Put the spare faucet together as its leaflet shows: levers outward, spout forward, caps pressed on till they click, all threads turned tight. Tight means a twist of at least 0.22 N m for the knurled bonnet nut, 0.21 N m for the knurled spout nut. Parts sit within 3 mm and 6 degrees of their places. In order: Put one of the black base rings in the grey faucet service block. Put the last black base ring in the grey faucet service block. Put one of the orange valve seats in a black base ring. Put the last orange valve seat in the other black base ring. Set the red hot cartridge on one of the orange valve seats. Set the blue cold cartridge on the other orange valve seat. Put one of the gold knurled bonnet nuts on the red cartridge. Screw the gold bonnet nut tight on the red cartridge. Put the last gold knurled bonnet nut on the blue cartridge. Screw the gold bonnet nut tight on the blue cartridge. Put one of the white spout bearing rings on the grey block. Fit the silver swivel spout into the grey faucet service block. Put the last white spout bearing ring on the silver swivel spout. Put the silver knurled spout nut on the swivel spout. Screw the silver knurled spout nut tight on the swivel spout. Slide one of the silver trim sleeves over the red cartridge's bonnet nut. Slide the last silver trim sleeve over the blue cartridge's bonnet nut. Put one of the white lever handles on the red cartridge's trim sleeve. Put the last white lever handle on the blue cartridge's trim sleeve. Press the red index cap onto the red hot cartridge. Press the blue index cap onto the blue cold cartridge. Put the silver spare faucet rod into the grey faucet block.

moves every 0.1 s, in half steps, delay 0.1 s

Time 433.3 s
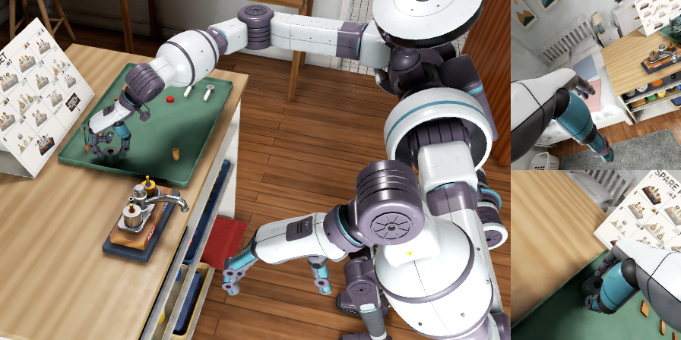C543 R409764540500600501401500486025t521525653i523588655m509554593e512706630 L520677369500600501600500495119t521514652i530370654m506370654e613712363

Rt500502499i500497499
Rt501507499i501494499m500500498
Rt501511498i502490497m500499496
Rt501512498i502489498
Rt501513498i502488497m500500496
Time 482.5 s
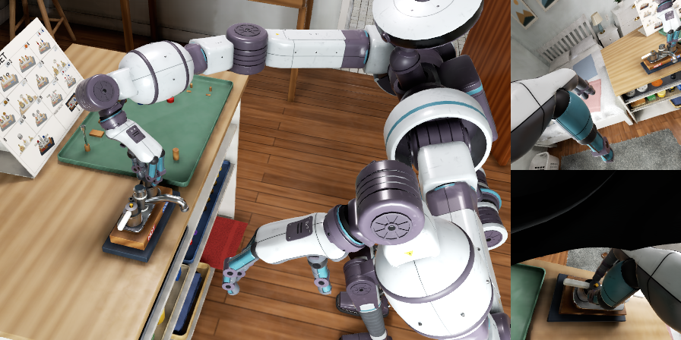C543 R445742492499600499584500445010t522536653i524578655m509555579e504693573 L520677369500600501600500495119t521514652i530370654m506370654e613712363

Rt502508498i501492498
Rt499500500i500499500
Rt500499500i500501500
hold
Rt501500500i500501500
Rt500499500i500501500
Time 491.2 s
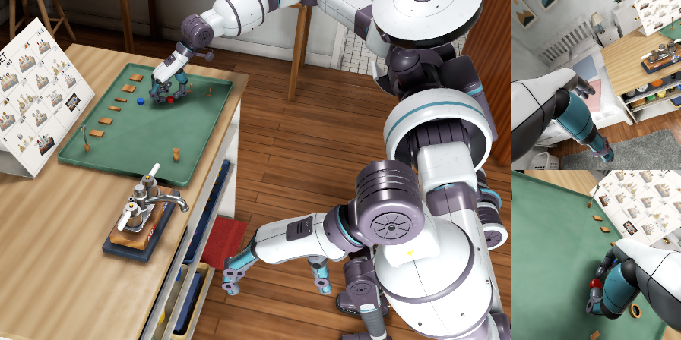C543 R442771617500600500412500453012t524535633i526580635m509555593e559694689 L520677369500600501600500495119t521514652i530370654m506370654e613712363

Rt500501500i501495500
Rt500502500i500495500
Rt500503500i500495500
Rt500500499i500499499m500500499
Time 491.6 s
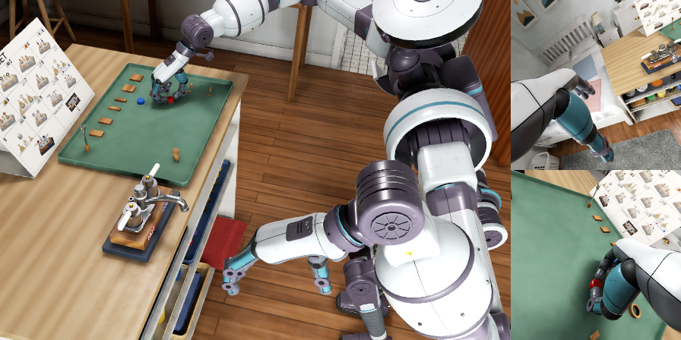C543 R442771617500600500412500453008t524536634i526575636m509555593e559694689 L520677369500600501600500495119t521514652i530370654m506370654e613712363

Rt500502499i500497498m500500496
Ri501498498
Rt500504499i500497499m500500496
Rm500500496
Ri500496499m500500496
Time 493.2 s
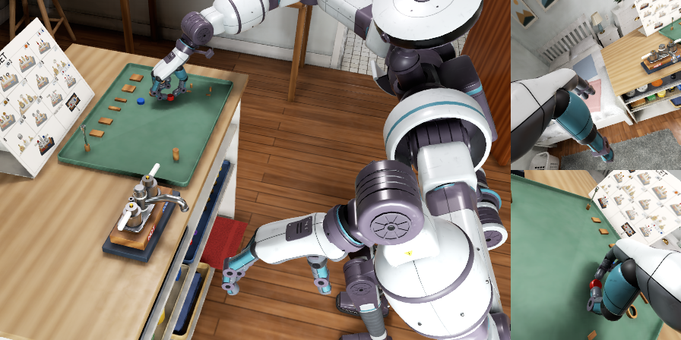C543 R442766617500600500412500453008t524536633i526575636m509555585e560693689 L520677370500600501600500495119t521514652i530370654m506370654e613712363

R499438460e485472489
R498434440e479466485
R497438424e468466476
R498448412
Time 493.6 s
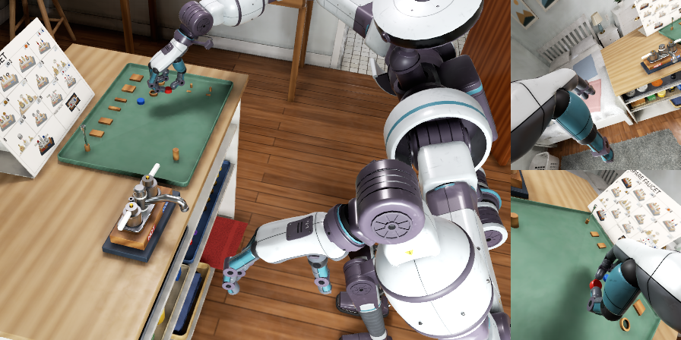C543 R442753605500600500412500453008t524536633i526575636m509555585e555687686 L520677369500600501600500495119t521514652i530370654m506370654e613712363

R496454406
R497464404
R497468400e449476456
R497470398e449472450
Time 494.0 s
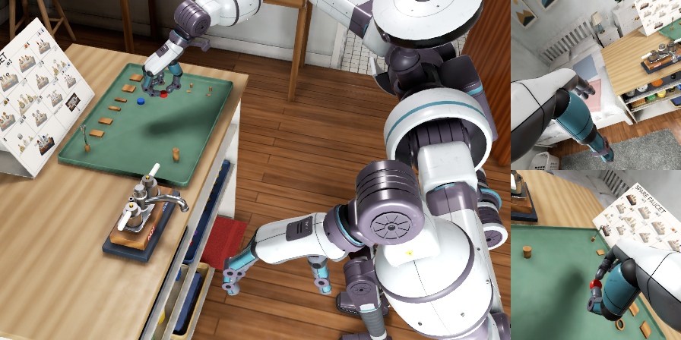C543 R441744584500600500412500453008t524536633i526575636m509555585e545682677 L520677370500600501600500495119t521514652i530370654m506370654e613712363

R499472398e448476446
R499480398e448478442
R497478398
R497482398
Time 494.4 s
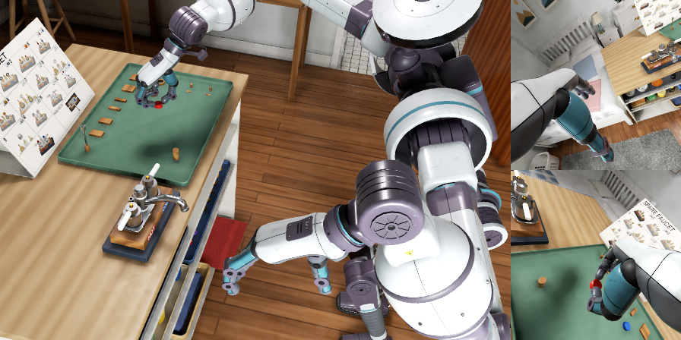C543 R440739562500600500412500453008t524536633i526575636m509555585e534677665 L520677369500600501600500495119t521514652i530370654m506370654e613712363

R497482396e451482432
R497484396e451478426
R497486396e455482427
R499488396500500502500e455490423
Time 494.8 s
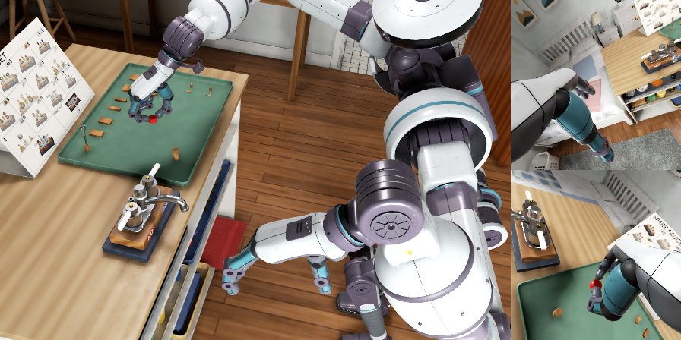C543 R440735539500600500412500453008t524536633i526575636m509555585e523673650 L520677369500600501600500495119t521514652i530370654m506370654e613711363

R499492396e457490419
R497488396e462484417
R497492396
R497494396
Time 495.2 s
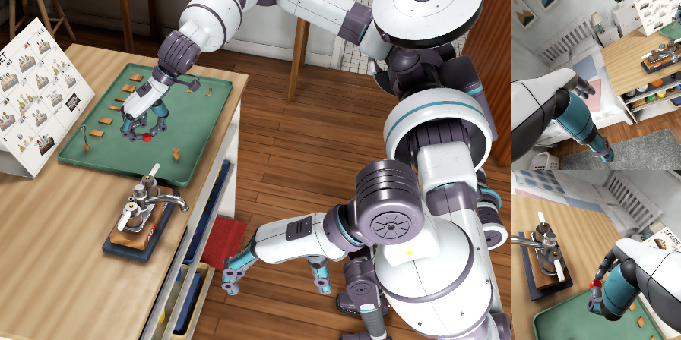C543 R439733517500600500412500453008t524536633i526575636m509555585e514671632 L520677369500600501600500495119t521514652i530370654m506370654e613711363

R497498396e470494410
R497498396e473492404
R499500394e476500406
R499500396e480502406
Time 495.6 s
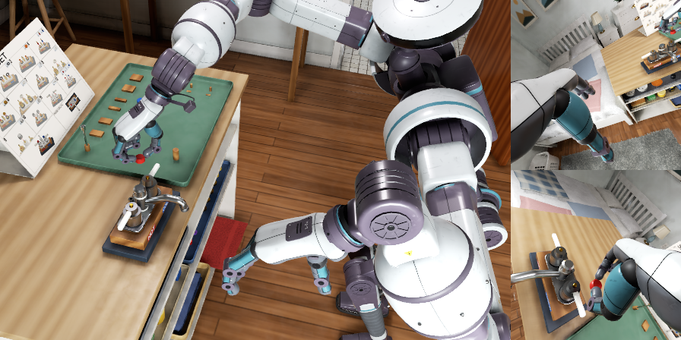C543 R438733494500600501412501453008t524536633i526575636m509555585e508670612 L520677369500600501600500495119t521514652i530370654m506370654e613712363

R497504398e484506407
R497510404t501504499m500500499e486508405
R498516416t501504498m500500498e492510419
R499520434m500500497
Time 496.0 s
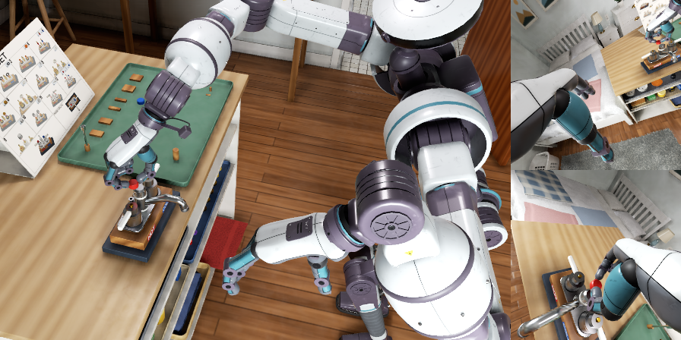C543 R438735473501600501412501453008t524536633i526575636m509555584e506672592 L520677369500600501600500495119t521514652i530370654m506370654e613712363

R499524460t500504498
R499526484i501496498m500500498
R498518498t500503499i501497499
Rt500502499m500500501
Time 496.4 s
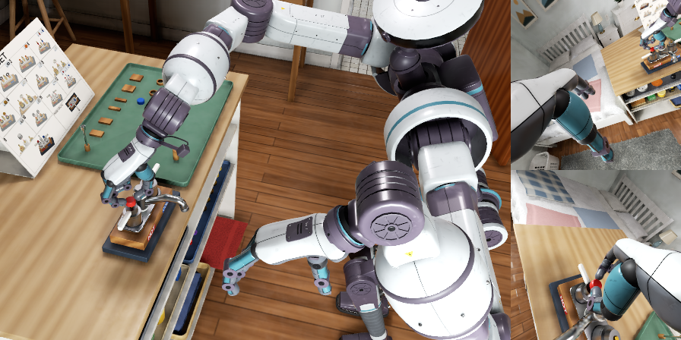C543 R438740468500600500412500453008t524536633i527575636m509555581e505675587 L520677369500600501600500495119t521514652i530370654m506370654e613712363

Rm500500502
Rm500500503
hold
hold
R498500502
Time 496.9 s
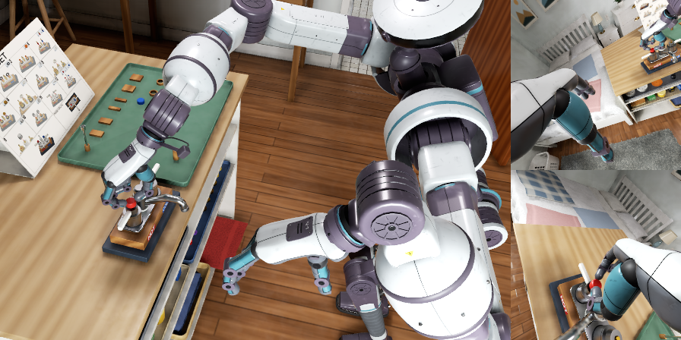C543 R438740468500600500412500453008t524536633i527575636m509555584e505675587 L520677369500600501600500495119t521514652i530370654m506370654e613712363

hold
R500502500
R500504500
R500504500
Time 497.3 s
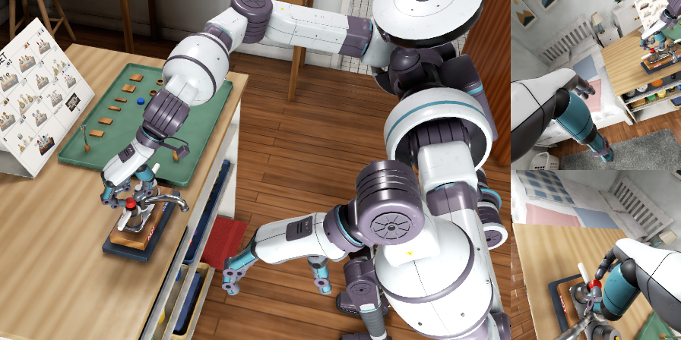C543 R437740468500600500412500453008t524536633i527575636m509555584e505676587 L520677369500600501600500495119t521514652i530370654m506370654e613712363

R500504500
R500504500
R500504500
R500502500
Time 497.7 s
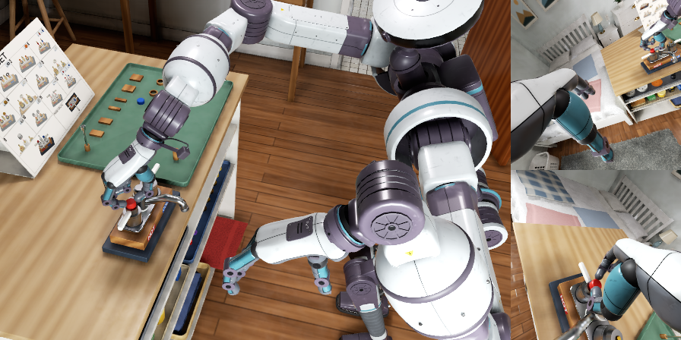C543 R437741468500600500412500453008t524536633i527575636m509555584e505676587 L520677369500600501600500495119t521514652i530370654m506370654e613712363

R500504500
hold
R498504500
R500500500
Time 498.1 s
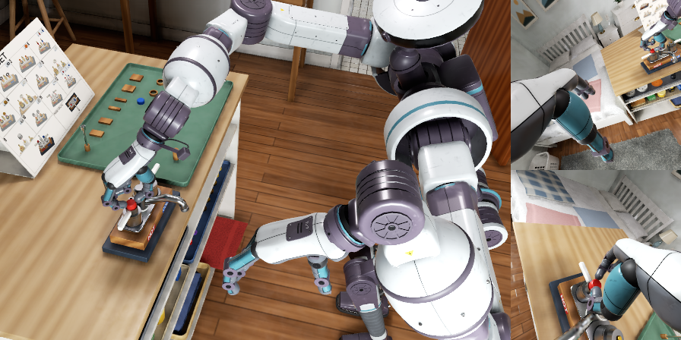C543 R438741468500600500412500453008t524536633i527575636m509555584e505676587 L520677369500600501600500495119t521514652i530370654m506370654e613712363

R500500500
hold
hold
hold
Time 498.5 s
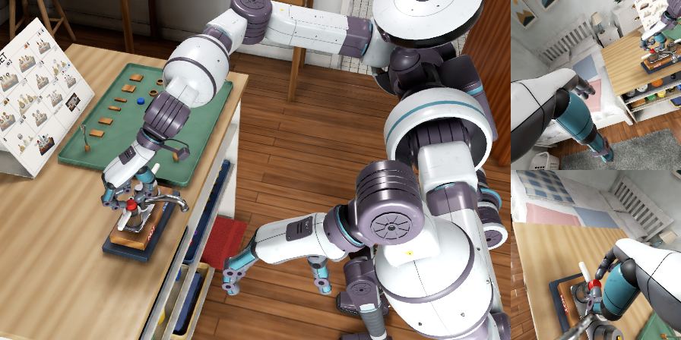C543 R438741468500600500412500453008t524536633i527575636m509555584e505676587 L520677369500600501600500495119t521514652i530370654m506370654e613712363

hold
Rt500504498i500496498
Rt500505498i500495498m500500498
Rt501506498i501494498m500500496
R498502500
R498504500m500501497
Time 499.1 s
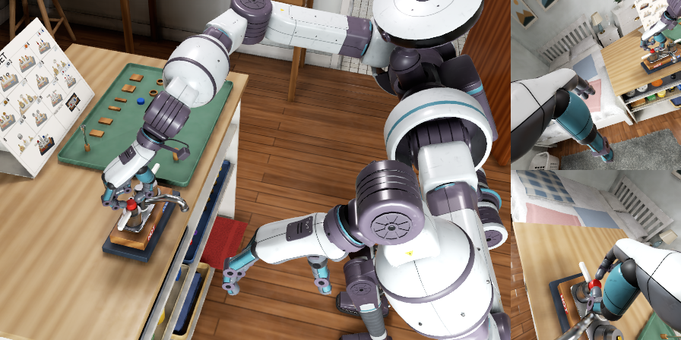C543 R438741468500600500412500453008t524536633i527575636m509555582e505676587 L520677369500600501600500495119t521514652i530370654m506370654e613712363

R500506500i501494497m500501498
R500508500t500508497i501493497
R500510500t500509497i501492497
R500510500t500510496i501491496
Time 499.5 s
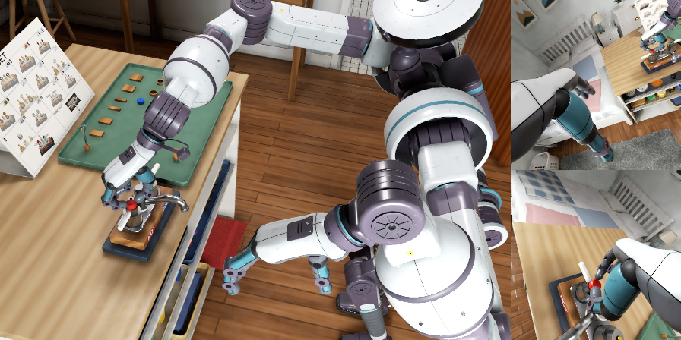C543 R437741468499600500412500453009t525536633i527575636m509556579e505677587 L520677369500600501600500495119t521514652i530370654m506370654e613712363

R500512500t500511496i501490496
R500514500t501512495i502489495
hold
R500516500
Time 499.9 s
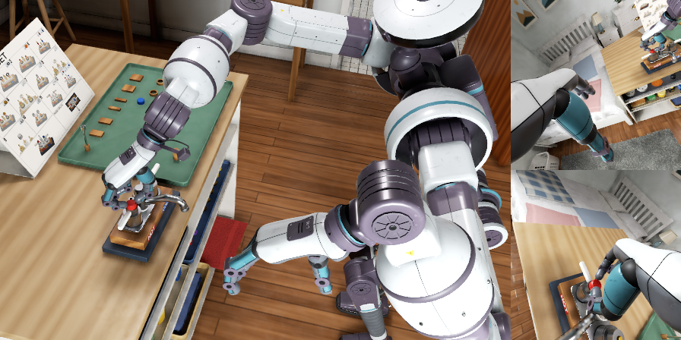C543 R438742468499600500412499453009t524536633i527575636m509556579e505677587 L521677369500600501600500495119t521514652i530370654m506370654e613712363

hold
R500518500
R500520500
hold
R498502500
hold
